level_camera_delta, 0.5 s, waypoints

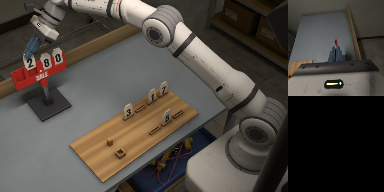R -389 777 938, -57 67 -47, -63 0 78, 3. Base. Camera 1872, 0 72 69, 100 -1 0

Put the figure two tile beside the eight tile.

R499530500501500500519
